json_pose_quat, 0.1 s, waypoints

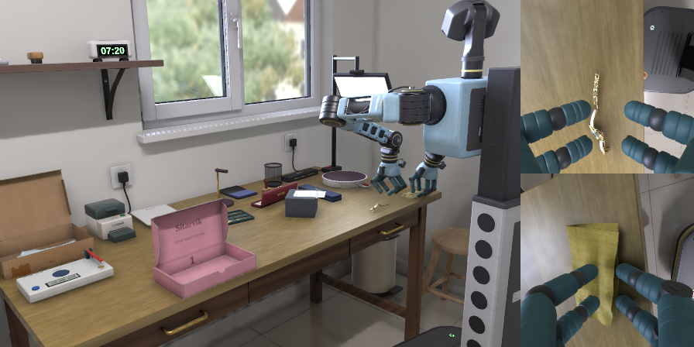R 373 -168 22, 37 -1 -93, -93 1 -37, 17, tips 19 -16 131, 19 16 131, -19 17 131, -19 -16 131. L 348 36 46, 0 0 -100, -100 -7 0, 26, tips 19 21 109, 19 -21 109, -19 -21 109, -19 21 109. Base. Camera -896 1318 584, 84 -48 -25, -51 -86 -3
{"right": {"position": [0.373, -0.168, 0.022], "rotation": [0.131, -0.691, 0.697, -0.138], "gripper": 0.017, "thumb": [0.019, -0.016, 0.131], "index": [0.019, 0.016, 0.131], "middle": [-0.019, 0.017, 0.131], "ring": [-0.019, -0.016, 0.131]}, "left": {"position": [0.348, 0.036, 0.046], "rotation": [0.000, 0.733, -0.680, -0.002], "gripper": 0.026, "thumb": [0.019, 0.021, 0.109], "index": [0.019, -0.021, 0.109], "middle": [-0.019, -0.021, 0.109], "ring": [-0.019, 0.021, 0.109]}, "base": [0.000, 0.000, 0.000]}

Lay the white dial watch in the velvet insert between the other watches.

{"right": {"position": [0.360, -0.167, 0.025], "rotation": [0.128, -0.692, 0.698, -0.133], "thumb": [0.019, -0.017, 0.131], "index": [0.019, 0.017, 0.131]}, "left": {"rotation": [0.001, 0.735, -0.678, -0.001], "index": [0.019, -0.021, 0.108]}}
